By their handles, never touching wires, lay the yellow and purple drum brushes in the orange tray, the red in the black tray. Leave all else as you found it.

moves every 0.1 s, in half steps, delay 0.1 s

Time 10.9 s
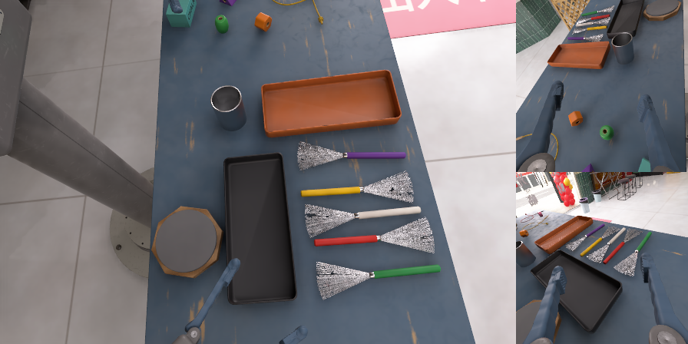C568 R493637253563537568572504431124e368623210 L457631410548556432414544475124e350598488

hold
R509502514498502502500
R523504535498506504500
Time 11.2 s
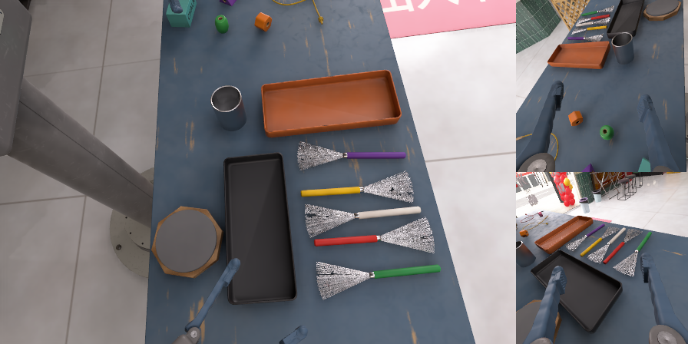C568 R493638253563537568572504431124e368623210 L457631410548556432414544475124e350598488

R538508555494514510500
R546512566491522518460
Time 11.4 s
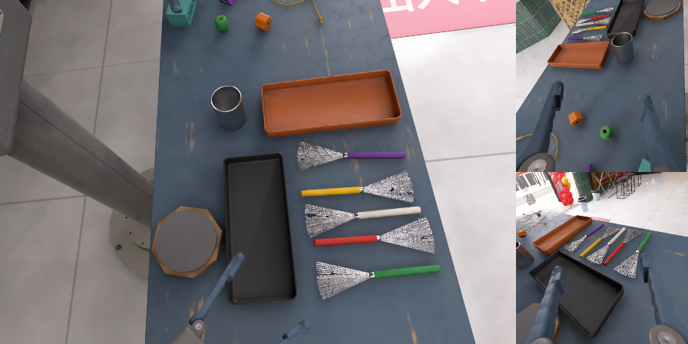C568 R495638256564538567571504430124e369623209 L457631410548556432414544475124e350598488

R551510570487528522460e563476482
R549510570487530524460e578478487
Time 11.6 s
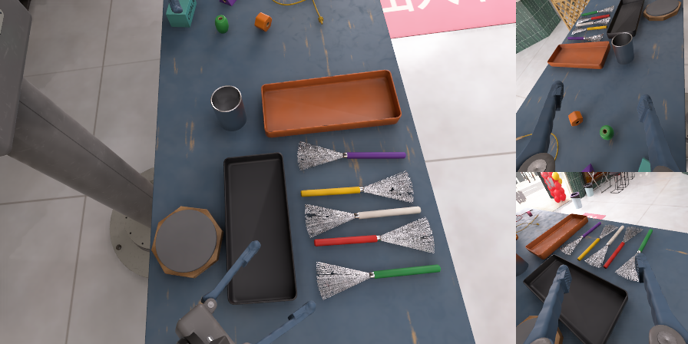C568 R499639261566544561566506425095e373622208 L457631410548556432414544475124e350598488

R549510568487532526460e590488499
R546510566485534527460e603498512
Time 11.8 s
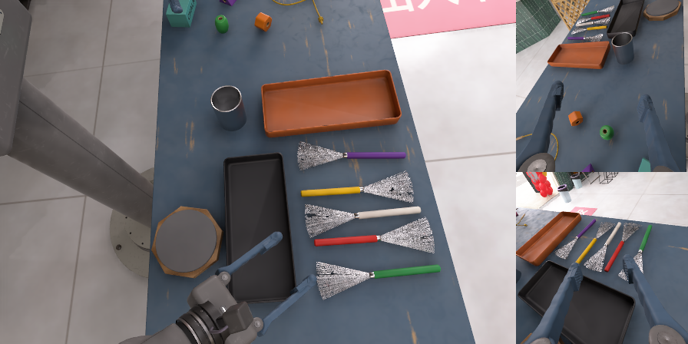C568 R503640268567551554559508419062e379620207 L457631410548556432414544475124e350597488

R548510564485534527478
R548510564485534525500
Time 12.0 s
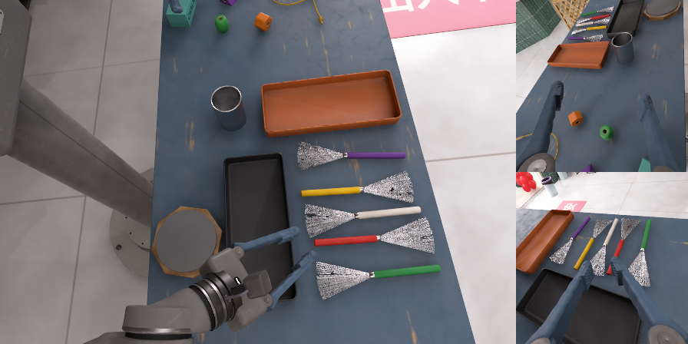C568 R507641273567559545550509414028e388619207 L457631410548556432414544475124e350597488

R548514562485534525500
R546514564485534525500e632500557
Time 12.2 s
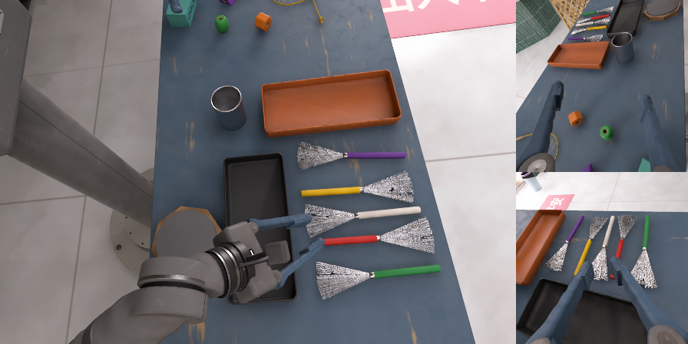C568 R511643279566566536541509409028e398620210 L457631410548556432414544475124e350597488

R542514564487532524500e638456539
R538516559489528522500e637412519
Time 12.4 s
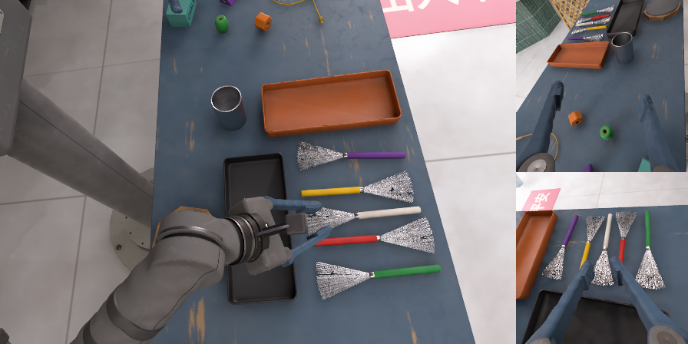C568 R515644284564572527531508405028e409621215 L457631410548556432414544475124e350597488

R536518549489526520500e629392515
R536524547489526522500e623398536
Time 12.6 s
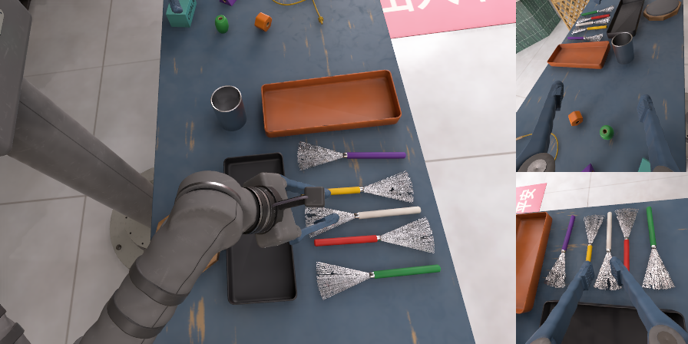C568 R519645290562576519523506403028e421615217 L457632410548556432414544475124e350597488

R538530551487528524500e620416562
R536534553489524520500e605442574
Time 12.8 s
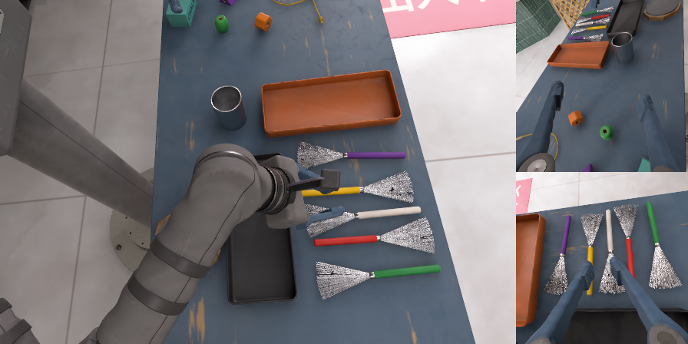C568 R522647293558581512514504401028e431606219 L457631410548556432414544475124e350597488

R534538551491518516500e581466573
R528536543494510510500e552488560
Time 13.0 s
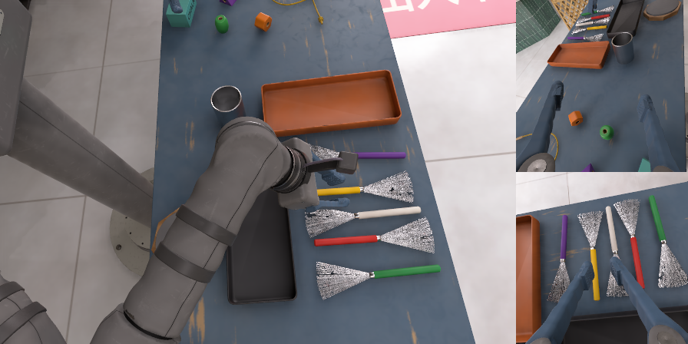C568 R525650298553584505507501400028e441601225 L457632410548556432414544475124e350597488

R523532535e534500545
R515522523e517504527
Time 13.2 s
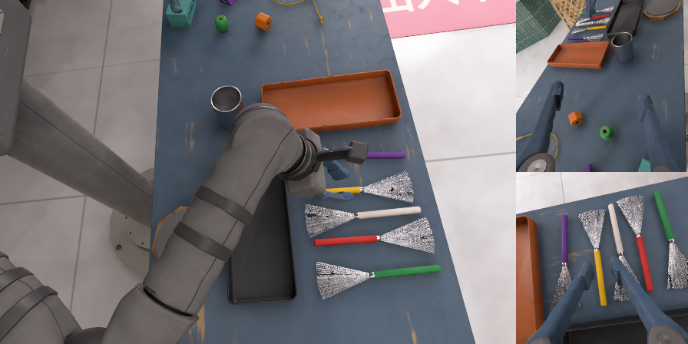C568 R528654301551586502504500400028e446599231 L457631410548556432414544475124e350597488

hold
R502504504
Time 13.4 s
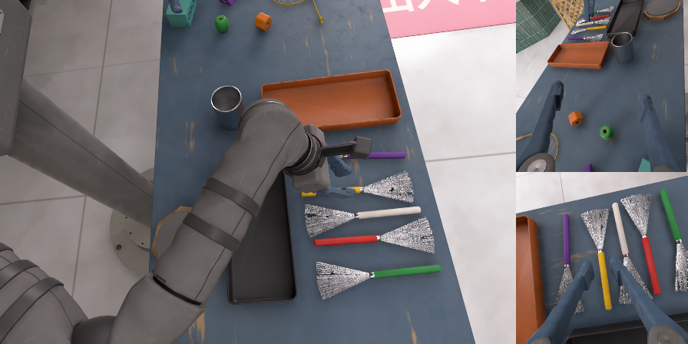C568 R529655303550586502504500400028e448599234 L457631410548556432414544475124e350597488

hold
hold
R504520502
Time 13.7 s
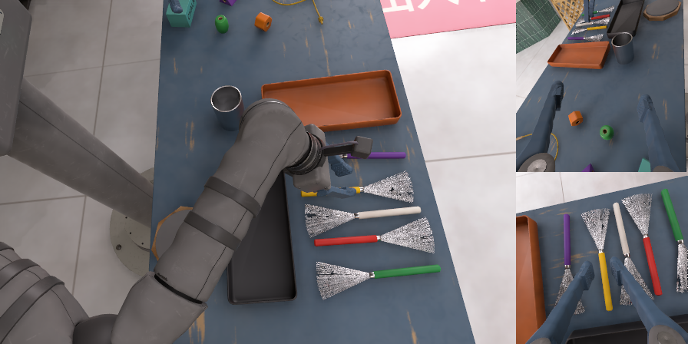C568 R529656304550586502504500400028e449599234 L457631410548556432414544475124e350598488

R508540502e498512508
R508558504e498516510
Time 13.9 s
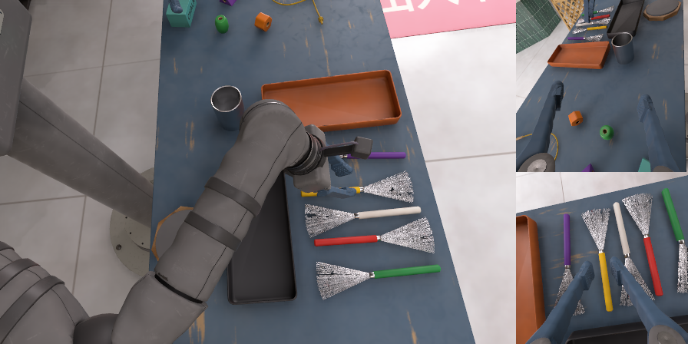C568 R530657304550586502504500400028e449600234 L457631410548556432414544475124e350598488

R508560502e498516510
R504552502e498514508
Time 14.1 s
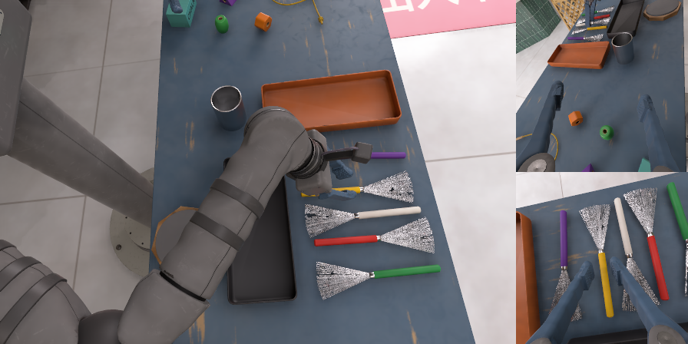C568 R530662304550586502504500400028e449601235 L457631410548556432414544475124e350598488

R502542500e496512504
R500526500e498508502
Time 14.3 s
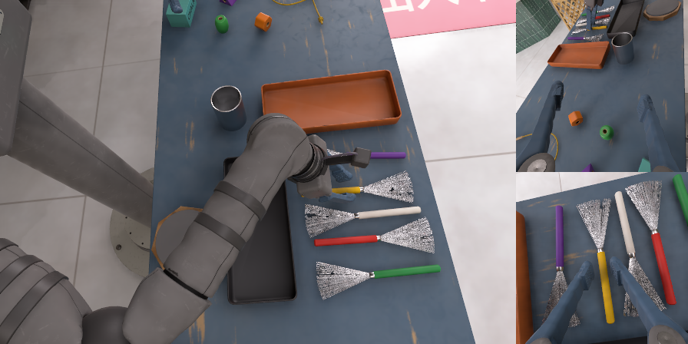C568 R531667304550586502504500400028e449602236 L457631410548556432414544475124e350598488

R500516500e498506500
R500508500e498502500
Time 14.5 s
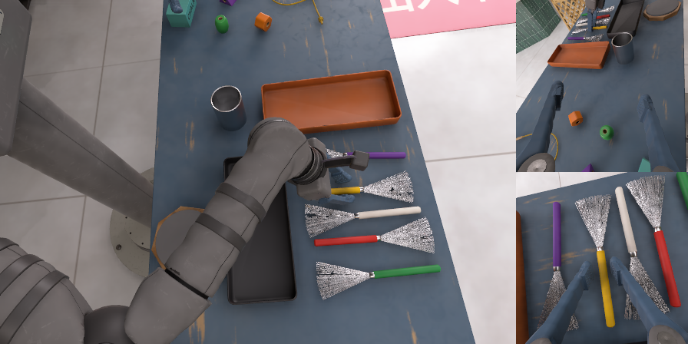C568 R531669304550586502504500400028e448603236 L457631410548556432414544475124e350598488

hold
hold
R500504500500500500490
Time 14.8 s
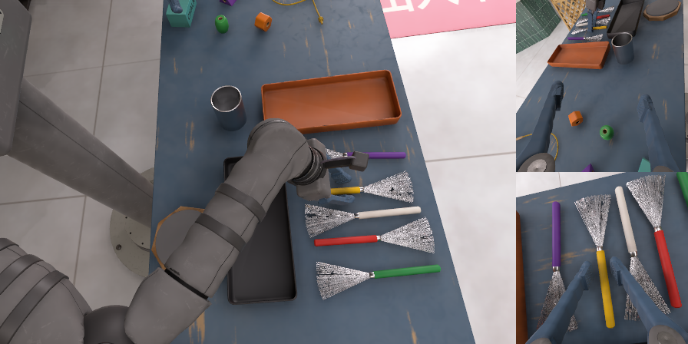C568 R531669304551586502504500400028e448603236 L457631410548556432414544475124e350598488

R500504500500500500490
R500504500500500500490
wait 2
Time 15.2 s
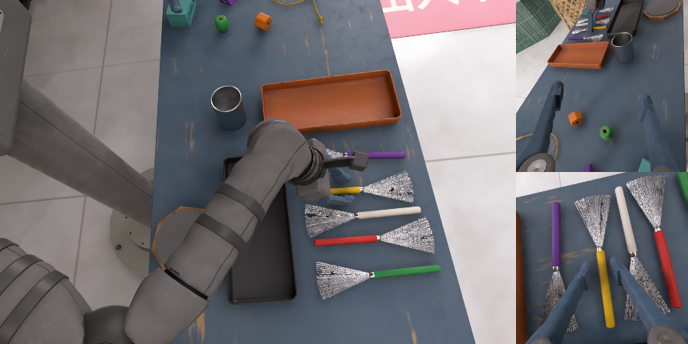C568 R531669304551586502504500400026e448603236 L457631410548556432414544475124e350598488

R500504500500500500480
hold
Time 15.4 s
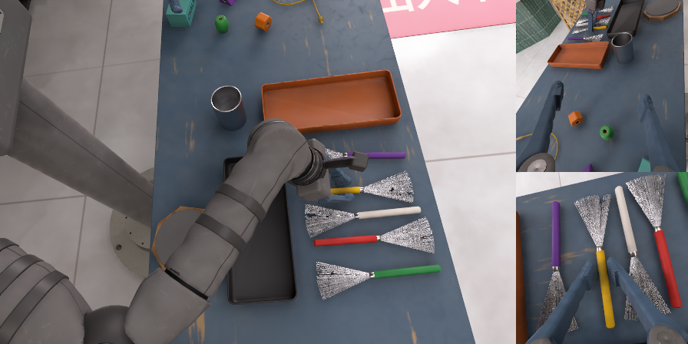C568 R531669304551586502504500400014e448603236 L457631410548556432414544475124e350598488

hold
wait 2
R500482502e506480496
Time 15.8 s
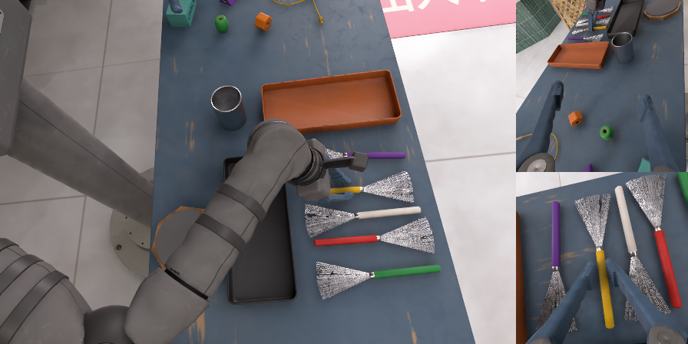C568 R531669304551586502504500400013e448603236 L457631410548556432414544475124e350598488

R500460502e514462491
R502430504e520442489
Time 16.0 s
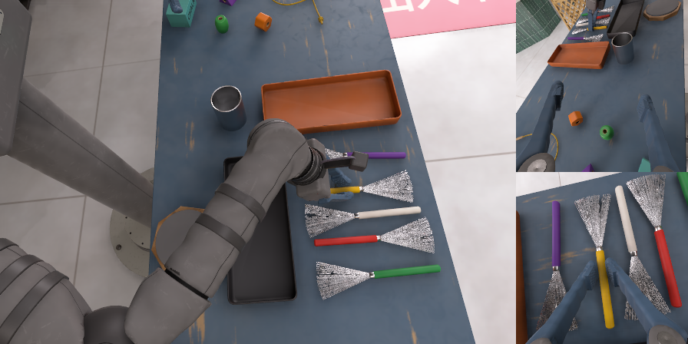C568 R531668304551586502504500400013e448603236 L457631410548556432414544475124e350598488

R498414508e524428491
R495410536e532430511
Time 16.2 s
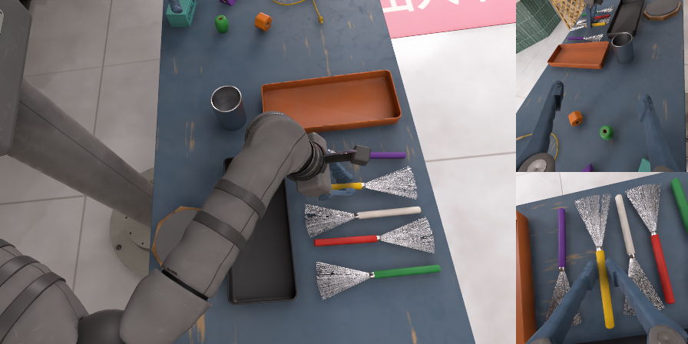C568 R531662304551586502504500400013e450599235 L457631410548556432414544475124e350598488

R492420566500502500500e543430536
R490446596e552438564
